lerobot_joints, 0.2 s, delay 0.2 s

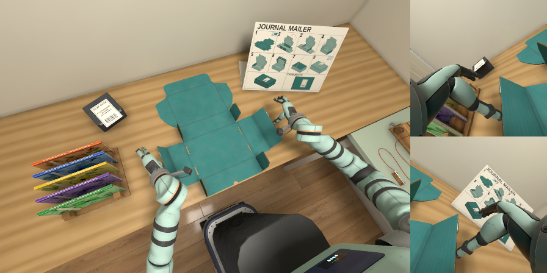R joints 27 39 -22 114 25 -92 92, 555 -270 106, 39 -3 -92, 84 -39 37, 81, tips 17 -13 103, 18 89 104, 3 90 105. L joints 24 33 -14 114 23 -90 82, 557 285 106, 39 3 -92, -84 -39 -37, 81, tips 19 12 102, 18 -89 104, 3 -90 105. Torso joints 247. Base. Camera 345 229 774, 30 -22 -93, -41 -91 9
{"right_j1.pos": 26.7, "right_j2.pos": 38.7, "right_j3.pos": -22.0, "right_j4.pos": 114.3, "right_j5.pos": 24.5, "right_j6.pos": -92.4, "right_j7.pos": 91.7, "right_grip.pos": 100, "right_thumb_x.pos": 17.1, "right_thumb_y.pos": -12.7, "right_thumb_z.pos": 102.7, "right_index_x.pos": 17.8, "right_index_y.pos": 89.1, "right_index_z.pos": 104.2, "right_middle_x.pos": 3.4, "right_middle_y.pos": 89.7, "right_middle_z.pos": 105.3, "left_j1.pos": 23.6, "left_j2.pos": 33.2, "left_j3.pos": -14.2, "left_j4.pos": 113.7, "left_j5.pos": 22.9, "left_j6.pos": -89.7, "left_j7.pos": 81.8, "left_grip.pos": 100, "left_thumb_x.pos": 19.0, "left_thumb_y.pos": 12.0, "left_thumb_z.pos": 102.4, "left_index_x.pos": 17.8, "left_index_y.pos": -89.1, "left_index_z.pos": 104.2, "left_middle_x.pos": 3.4, "left_middle_y.pos": -89.6, "left_middle_z.pos": 105.2, "t1.pos": 247.3, "forward.pos": 0.0, "left.pos": 0.0, "turn_left.pos": 0.0}

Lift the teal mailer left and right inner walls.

{"right_j1.pos": 23.0, "right_j2.pos": 43.6, "right_j3.pos": -21.0, "right_j4.pos": 111.5, "right_j5.pos": 22.9, "right_j6.pos": -82.7, "right_j7.pos": 90.3, "right_grip.pos": 100, "right_thumb_x.pos": 15.2, "right_thumb_y.pos": -10.6, "right_thumb_z.pos": 102.9, "right_index_x.pos": 17.8, "right_index_y.pos": 89.0, "right_index_z.pos": 104.3, "right_middle_x.pos": 3.4, "right_middle_y.pos": 89.6, "right_middle_z.pos": 105.3, "left_j1.pos": 20.1, "left_j2.pos": 37.6, "left_j3.pos": -12.8, "left_j4.pos": 110.6, "left_j5.pos": 22.1, "left_j6.pos": -80.3, "left_j7.pos": 79.7, "left_grip.pos": 100, "left_thumb_x.pos": 19.0, "left_thumb_y.pos": 11.0, "left_thumb_z.pos": 102.4, "left_index_x.pos": 17.8, "left_index_y.pos": -89.0, "left_index_z.pos": 104.3, "left_middle_x.pos": 3.4, "left_middle_y.pos": -89.5, "left_middle_z.pos": 105.2, "t1.pos": 247.6, "forward.pos": 0.0, "left.pos": -0.1, "turn_left.pos": 0.0}
